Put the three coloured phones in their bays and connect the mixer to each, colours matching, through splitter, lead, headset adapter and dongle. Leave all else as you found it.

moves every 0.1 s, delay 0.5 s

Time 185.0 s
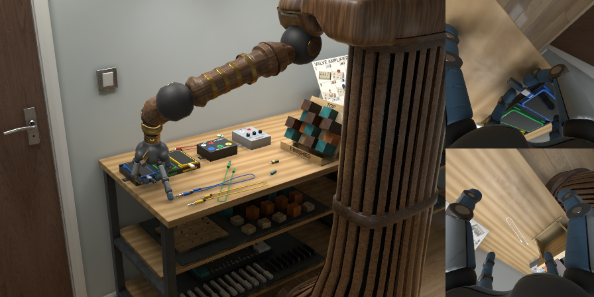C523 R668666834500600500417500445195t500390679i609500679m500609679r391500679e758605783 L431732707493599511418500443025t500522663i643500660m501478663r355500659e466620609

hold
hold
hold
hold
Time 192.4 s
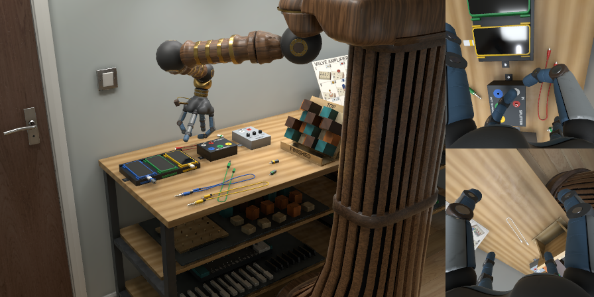C523 R668666834500600500417500445195t500390679i609500679m500609679r391500679e759605783 L469716784483596479404489527025t500523663i644500660m500478663r354500658e457609704

L507505523497507500500
L503507511499504500500
L500506503
L499503499
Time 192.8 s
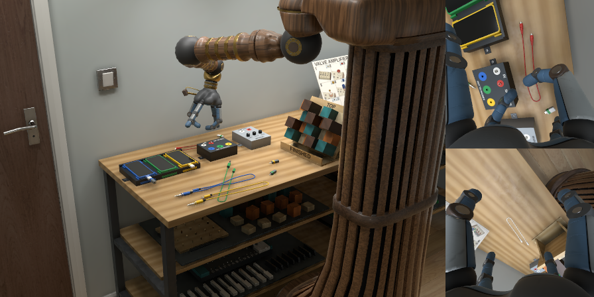C523 R668666834500600500417500445195t500390679i609500679m500609679r391500679e759605783 L477715806480594471412496548025t500523663i644500660m500478663r354500658e472611730

hold
hold
hold
hold
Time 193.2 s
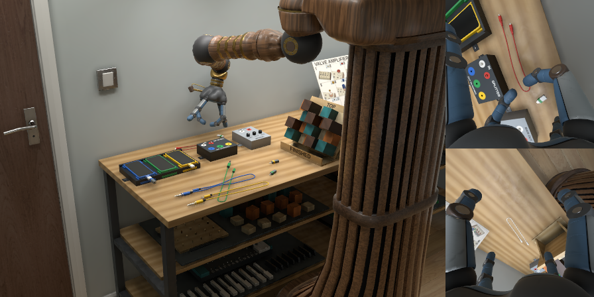C523 R668666834500600500417500445195t500390679i609500679m500609679r391500679e759605783 L481717817477592468419501558025t500523663i644500660m500478663r354500658e485614743

L499499498
hold
L499498498
hold
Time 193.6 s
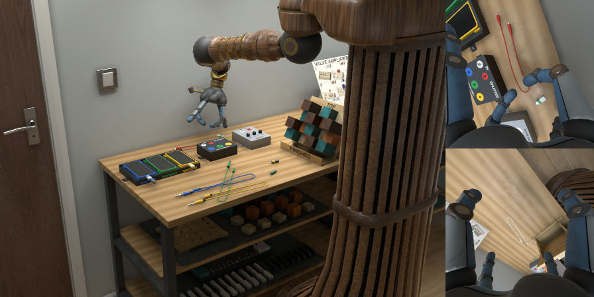C523 R668666834500600500417500445195t500390679i609500679m500609679r391500679e759605783 L481718818477592468419500558025t500523663i644500660m500478663r354500658e485614743

hold
hold
hold
hold
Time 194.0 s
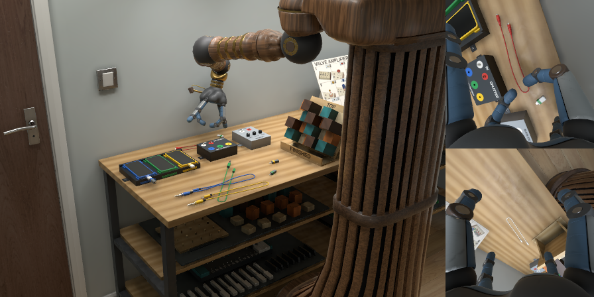C523 R668666834500600500417500445195t500390679i609500679m500609679r391500679e759605783 L481718818477592469419499558025t500523663i644500660m500478663r354500658e485614743

hold
L495503493500501500500t500501500m500499500
L490505488
L488506486
L488506487500500499500
L491506490
L495506493
L498506496
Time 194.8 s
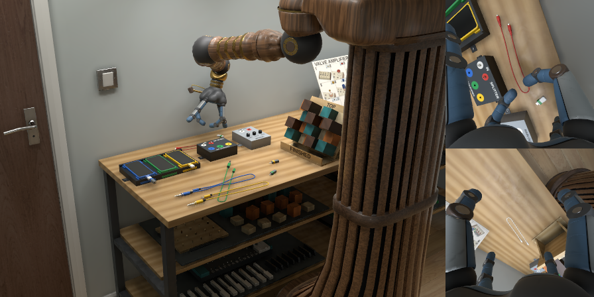C523 R668666834500600500417500445195t500390679i609500679m500609679r391500679e759605783 L480718817477592469419499559026t500523663i644500660m500478663r354500658e484614742

L499505498e505502506
L500505499
L500504498
L499502496
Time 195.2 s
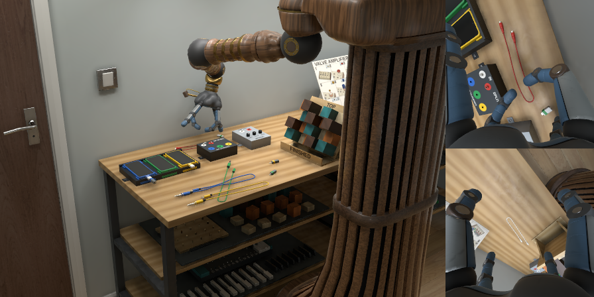C523 R668666834500600500417500445195t500390679i609500679m500609679r391500679e759605783 L475721812477592469419500559027t500524663i644500660m500477663r354500658e480616738

L497500494r499500499
L494500492r499500499
L492500490
L491500489r501500501
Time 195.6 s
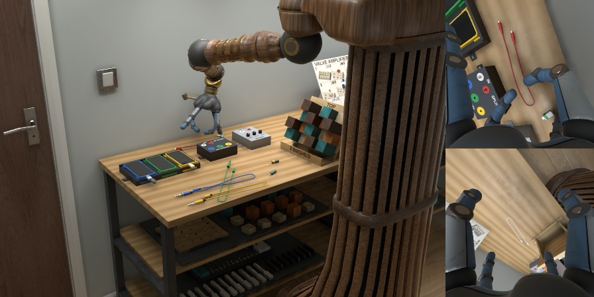C523 R668666834500600500417500445195t500390679i609500679m500609679r391500679e759605783 L475724811477592468419500559027t500524663i644500660m500477663r354500658e481616738

L492499489
L492499489
L492500489
L492500489
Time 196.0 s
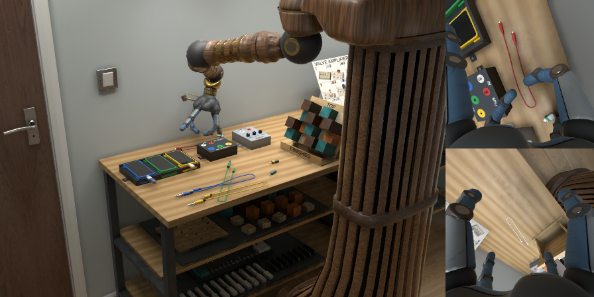C523 R668666834500600500417500445195t500390679i609500679m500609679r391500679e759605783 L473724810477592469419500559027t500524663i644500660m500477663r352500656e479617736

L492499488
L494499488
L495499490e498497499
L496496494
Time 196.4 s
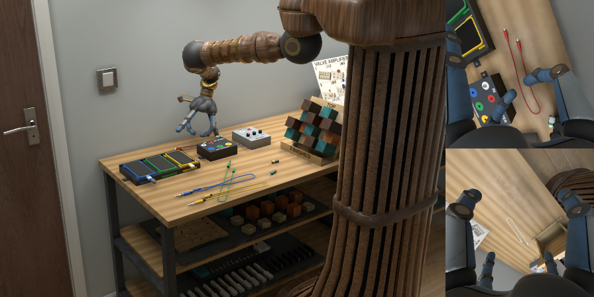C523 R668666834500600500417500445195t500390679i609500679m500609679r391500679e759605783 L470724805477592469419500559027t500524663i644500660m500477663r352500656e475616732

L499493498r502500501
L502490501r502500502
L505488504501501498500
L513490512505504495500
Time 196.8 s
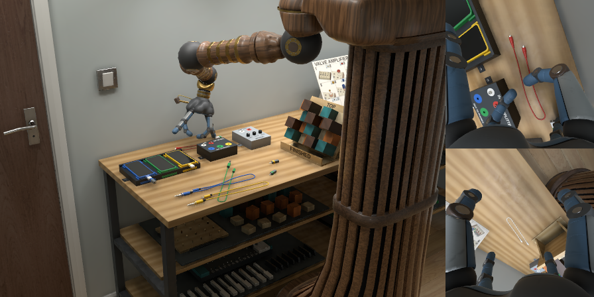C523 R668666834500600500417500445195t500390679i609500679m500609679r391500679e759605783 L467724801477592469419500559027t500524663i644500660m500477663r352500656e472616728

L520494520508505493500
L525499524510505492500e502505502
L527503526511506491500e503508503
L527505528511507490500r500500499e504511502
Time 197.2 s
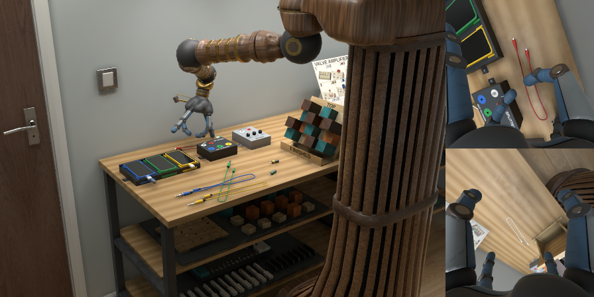C523 R668666834500600500417500445195t500390679i609500679m500609679r391500679e759605783 L466722800477592469419500559027t500524663i644500660m500477663r354500658e471614727

L526507527511506490500e505514502
L526508526511506491500r499500499e506516502
L524509524510506492500r497500497e507516503
L517508516507504494500r497500497
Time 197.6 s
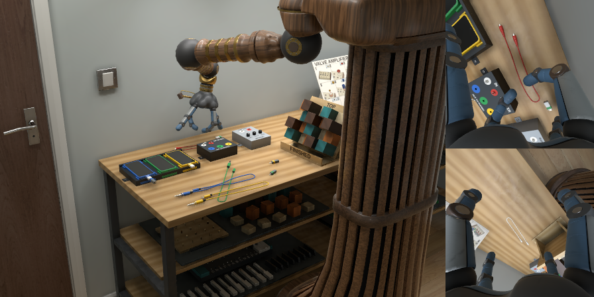C523 R668666834500600500417500445195t500390679i609500679m500609679r391500679e759605783 L474720809485597480424501564027t500524663i644500660m500477663r354500658e470613726

L509507508504502497500r495500496
Lr497500497
L501501499
Lr496500496
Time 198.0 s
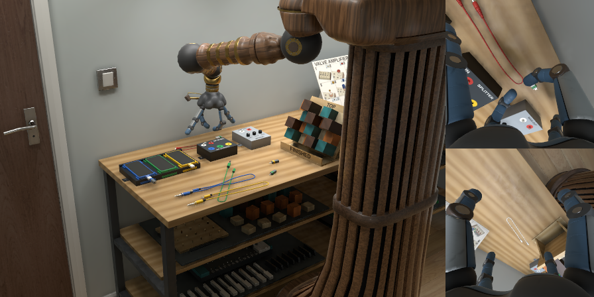C523 R668666834500600500417500445195t500390679i609500679m500609679r391500679e759605783 L487723822497600496430501572027t500524663i644500660m500477663r358500661e472618727

L500499499501500499500r497500497
Lr497500497
Lr497500497
Lr497500497
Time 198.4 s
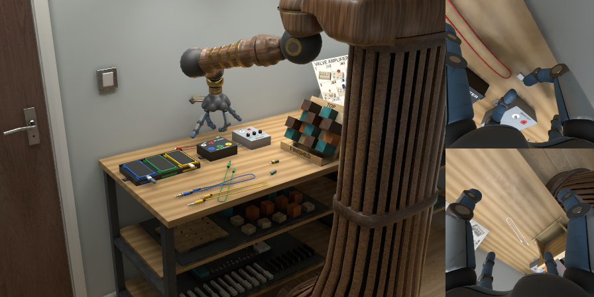C523 R668666834500600500417500445195t500390679i609500679m500609679r391500679e759605783 L492726827503600502434501575027t500524663i644500660m500477663r357500661e474622728

Lr497500497
Lr494500494
Lr493500494
hold
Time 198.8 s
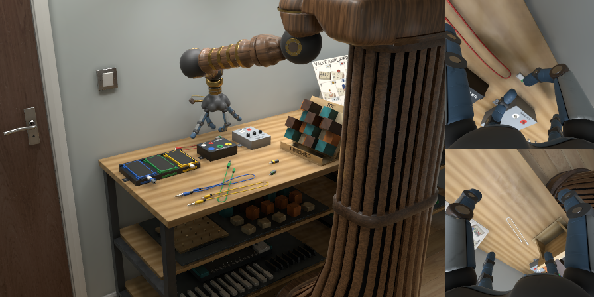C523 R668666834500600500417500445195t500390679i609500679m500609679r391500679e759605783 L492726827504600503434501575027t500524663i644500660m500477663r359500662e474622727

Lr497500497
Lr497500497
L500500498
L500505499500502501500
L501511501500504501500r495500496
L501514501500504500500
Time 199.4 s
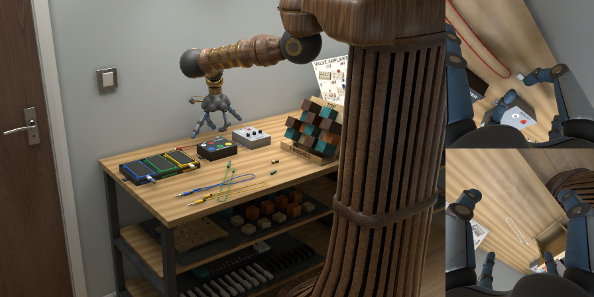C523 R668666834500600500417500445195t500390679i609500679m500609679r391500679e759605783 L492726827504600503434500575027t500524663i644500660m500477663r356500659e474622727

L500516500501503500500r497500497
L501516499
L500514498
L500508499
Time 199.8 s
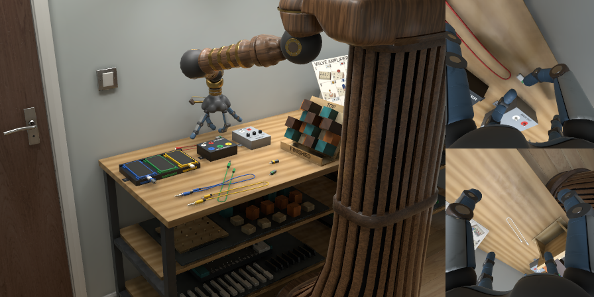C523 R668666834500600500417500445195t500390679i609500679m500609679r391500679e759605783 L492728827503600502435500576027t500524663i644500660m500477663r357500660e474623727

L500505499
Li504500496e502500502
hold
Li504501496
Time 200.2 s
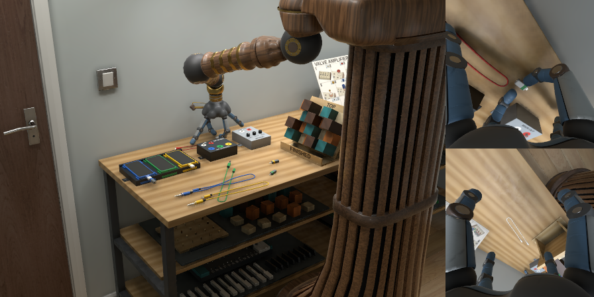C523 R668666834500600500417500445195t500390679i609500679m500609679r391500679e759605783 L493735828503600503438500579027t500524663i644500660m500477663r354500657e477627728

hold
Li504501496
hold
Li503500496
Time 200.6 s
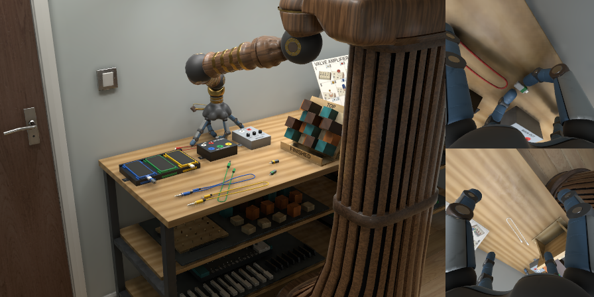C523 R668666834500600500417500445195t500390679i609500679m500609679r391500679e759605783 L493737828502600502438500579027t500524663i645499658m500477663r354500657e478628730

Li502500497
Li502500496
L500501498i501500498m500501500
Lt500495500i500500499m500505500
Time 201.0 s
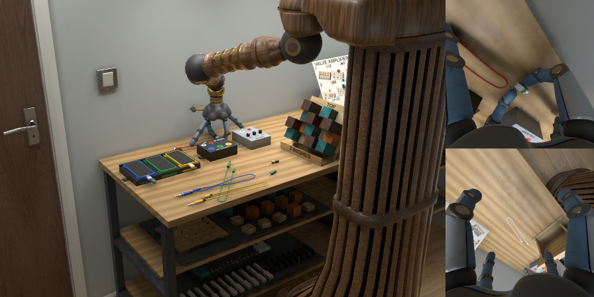C523 R668666834500600500417500445195t500390679i609500679m500609679r391500679e759605783 L493737828502600502438500578027t500524663i647500657m500477663r354500657e478628730

Li499500500
Lt500495500m500505500
L500501499t500495500m500505500
Lt500495500m500505500
Lt500495500m500505500
Lt500494496i500500501m500509494r502500502
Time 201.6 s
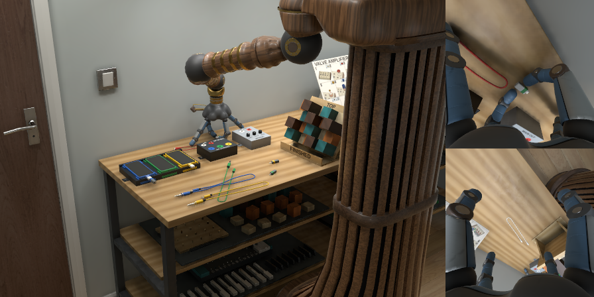C523 R668666834500600500417500445195t500390679i609500679m500609679r391500679e759605783 L493737828502600502438500579025t500523663i646500657m500478663r354500657e478628730

Lt500484487i497500503m500524480r507500506
L500502499t500476478i493500506m500535465
Lt500475476m500536462r508500506
Li491500508r508500506
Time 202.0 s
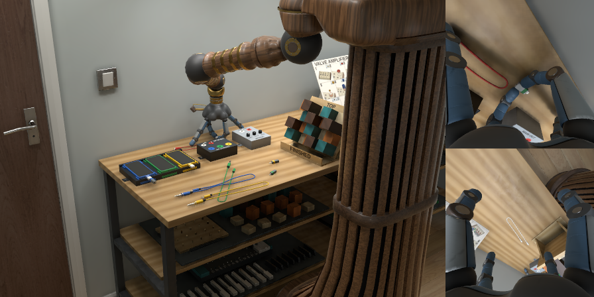C523 R668666834500600500417500445195t500390679i609500679m500609679r391500679e759605783 L492737828501600502438500578012t500516663i646500658m500484663r354500657e478628730

L501502499r508500506
Lr508500505
Li490500509r508500505
hold
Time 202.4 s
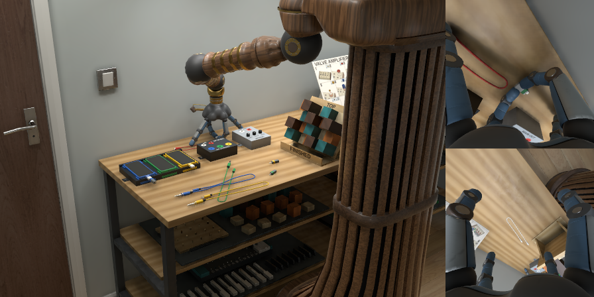C523 R668666834500600500417500445195t500390679i609500679m500609679r391500679e759605783 L492737828502600502438500578009t500514662i647500657m500486662r359500662e478628730

Lr508500505
Li491500508r508500505
L501502498
Lr508500505
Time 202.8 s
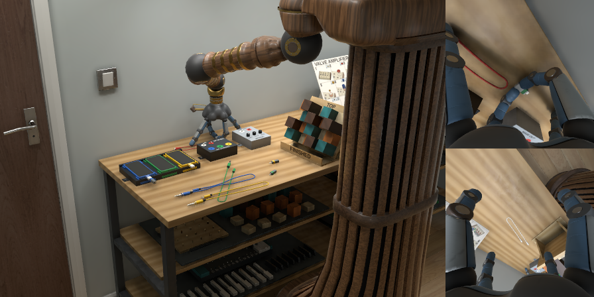C523 R668666834500600500417500445195t500390679i609500679m500609679r391500679e759605783 L492737828501600502438499578009t500514662i646500658m500485662r366500667e478628730

hold
Lr508500505
hold
hold
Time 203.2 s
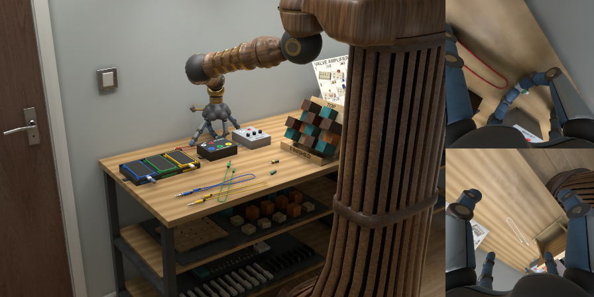C523 R668666834500600500417500445195t500390679i609500679m500609679r391500679e758605783 L492737828502600502438499578009t500514662i646500657m500485662r369500668e478628730

L501502498t500478480m500533468r508500505
L501501498t500481484m500529474
L501497499500500500500t500485488i490500508m500525480r508500505
L501493498t500488491i490500508m500520485r508499505
L500487497500499500500t500492494i492500507m500514490r509499505
L498481495501498500500t500495496i492500506m500509494r508500504
L495479486501495500500t500496497i492500505m500508495r504500502
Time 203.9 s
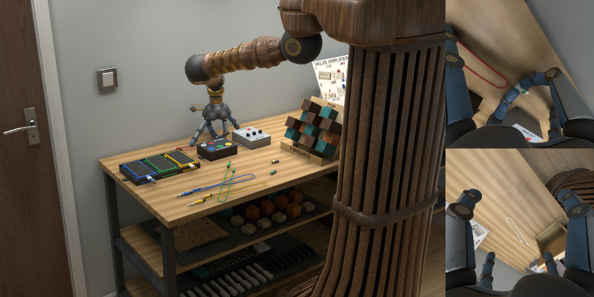C523 R668666834500600500417500445195t500390679i609500679m500609679r391500679e759605783 L492737828502600503438499578009t500513662i646500658m500485662r371501670e478628730

L492481474500491500500t500496497i492500505m500506496r501500500e481489478
L487483463500486500500t500496498i492500505m500506497r499500499e476489467
L483484455501483499500t500497498i494500504m500505497r497500498e473490458
L482485450501481499500i497500501r494500497
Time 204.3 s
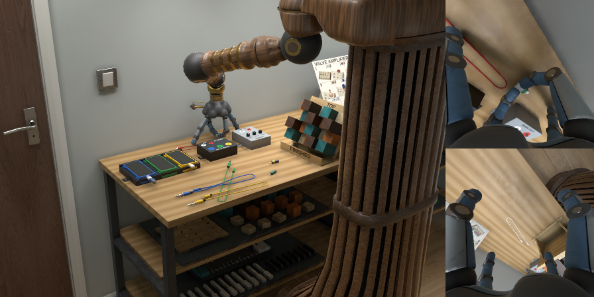C523 R668666834500600500417500445195t500390679i609500679m500609679r391500679e759605783 L493732828502600502437499578009t500514663i636500666m500486663r380500676e477626729

L482486449500480500500i501500499m500505497r493500496
L483486449500480500500i504500497r492500496
L483486450500481499500i505500497m500504497r493500496e484494451
L482487449500481499500t500497498i505500497r494500496e487494451
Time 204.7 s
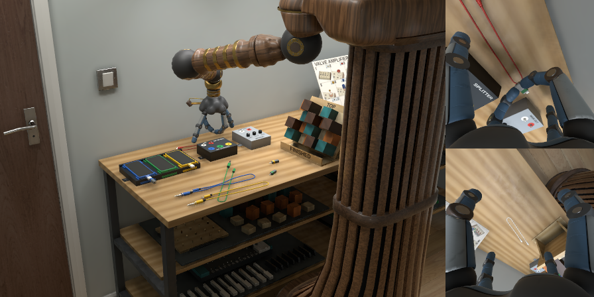C523 R668666834500600500417500445195t500390679i609500679m500609679r391500679e759605783 L488724815500600504425497566010t500515663i626500672m500485664r382500677e467621718

L481488449500481500500i504500497r496500497e490495451
L481492449501480500500i504500498r496500497e493496450
L482498449501480499500i503500498
L482504449501481499500
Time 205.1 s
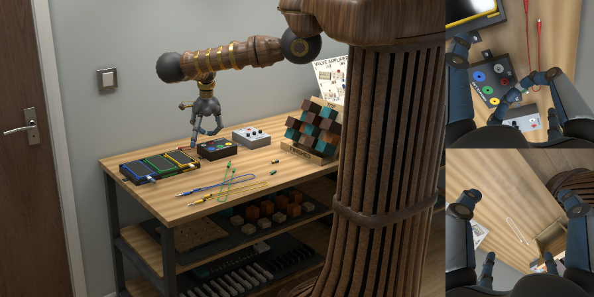C523 R668666834500600500417500445195t500390679i609500679m500609679r391500679e759606783 L480718794499600506409496541011t500515664i626500672m500485664r374500672e456618695

L482508449501481499500i501500499r499500499
L482510449501481499500r499500499
L482511449501481499500e509504450
L482510449501481500500e512504450
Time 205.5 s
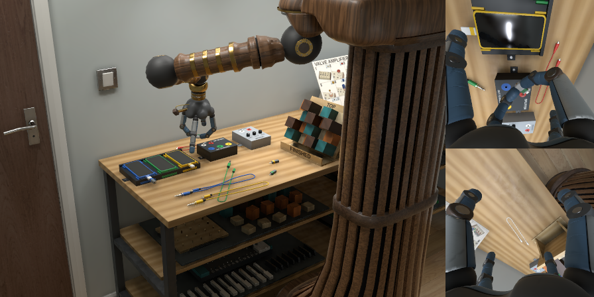C523 R668666834500600500417500445195t500390679i609500679m500609679r391500679e759606783 L472714772497600508401496511011t500515664i632500668m500485664r369500668e451615671

L483510449501481500500e516507450
L484510452502482499500e518507454
L485511455501483499500
L486512465500486500500
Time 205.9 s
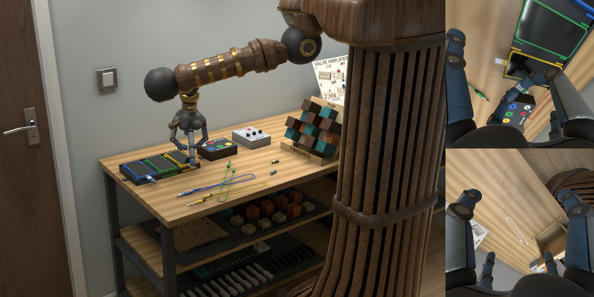C523 R668666834500600500417500445195t500390679i609500679m500609679r391500679e759606783 L463718749496599509402497482011t500515664i633500667m500485664r367500667e453618646

L490513479500491500500
L494514491500496500500
L496513498
L498510502
